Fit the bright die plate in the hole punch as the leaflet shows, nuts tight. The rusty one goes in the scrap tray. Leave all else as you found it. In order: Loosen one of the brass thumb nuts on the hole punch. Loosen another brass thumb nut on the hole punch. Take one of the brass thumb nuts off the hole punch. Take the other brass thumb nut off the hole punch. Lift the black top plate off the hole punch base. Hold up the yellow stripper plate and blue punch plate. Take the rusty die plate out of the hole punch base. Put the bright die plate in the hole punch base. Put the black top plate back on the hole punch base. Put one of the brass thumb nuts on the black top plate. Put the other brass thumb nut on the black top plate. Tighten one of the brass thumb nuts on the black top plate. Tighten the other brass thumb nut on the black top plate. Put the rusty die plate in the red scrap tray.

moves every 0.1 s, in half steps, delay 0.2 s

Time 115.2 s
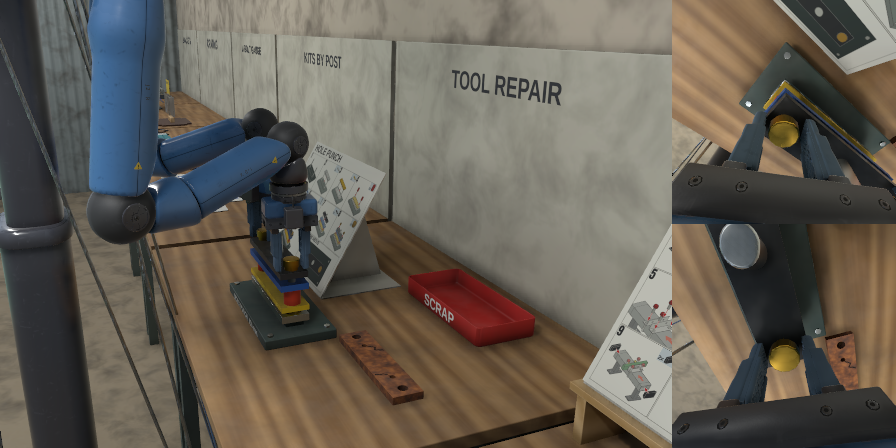C518 R484612534500600500593500536040e426569481 L467612578500600500583500445040e391571595

R500500500500392500500 L500500500500392500500
R500500500500392500500 L500500500500392500500
R500500500500392500500 L500500500500392500500
R500500500500392500500 L500500500500392500500
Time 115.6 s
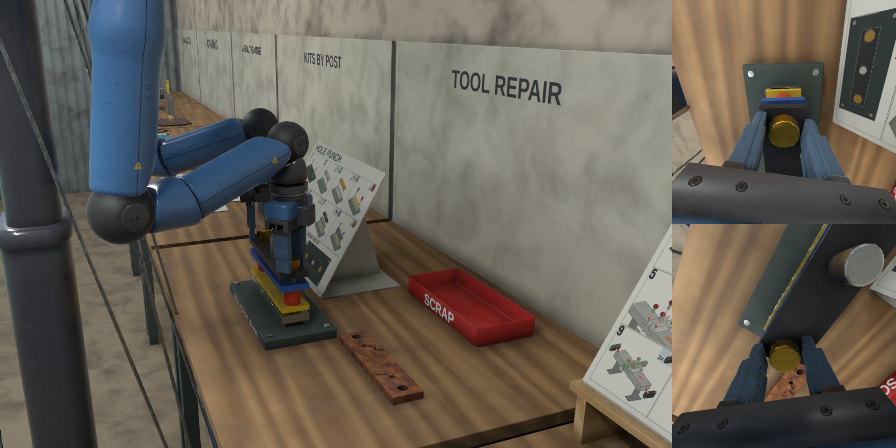C518 R484612534500600500536500593040e426569481 L467612578500600500597500525040e391571595

R500500500499390498500 L500500500500392500500
R500500500499392498500 L500500500500392500500
R500500500500392500500 L500500500500392500500
R500500500498392501500 L500500500500392500500
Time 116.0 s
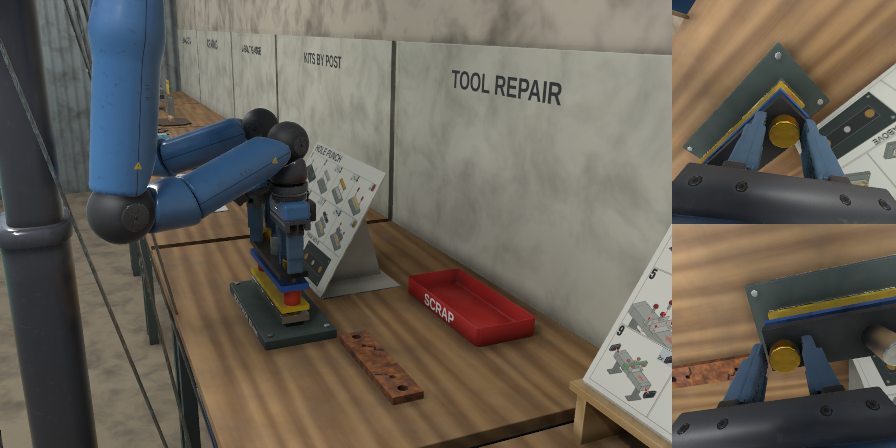C518 R484612534500600500455500589040e426569481 L467612578500600500547500589040e391571595

R500500500500392500500 L500500500500390500500
R500500500500392500500 L500500500500390500500
R500498500500390500500 L500500500500392500500
R500498500500390500500 L500498500499392498500
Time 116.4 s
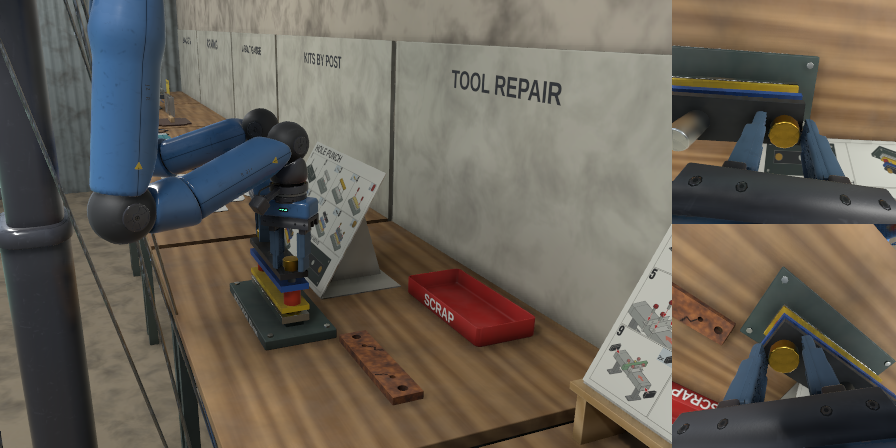C518 R484612534500600500404500527040e426569481 L467612578500600500465500594040e391571595

R500500500500392500500 L500498500500392497500
R500500500499392498500 L500500500500392500500
R500500500500392500500 L500500500500392500500
R500500500500392500500 L500500500500392500500
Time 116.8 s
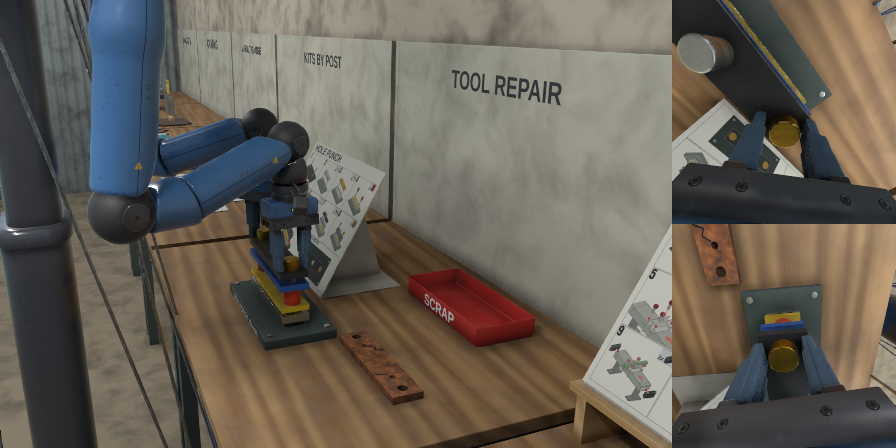C518 R484612534500600500416500446040e426569481 L467612578501600500407500537040e391571595

R500500500500392500500 L499500498500392500500
R500500500500400500500 L500500500500398500500
R500500500500438500500 L500500500500438500500
R500500500500478500500 L500500500500480500500
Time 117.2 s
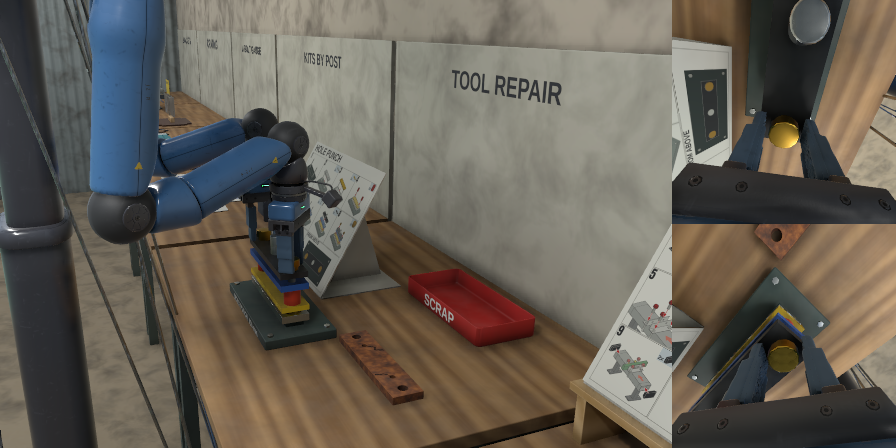C518 R484612534500600500483500401040e426569481 L467612578500600500410500457040e391571595

hold
R500500500500500500460 L500500500500500500460
hold
hold
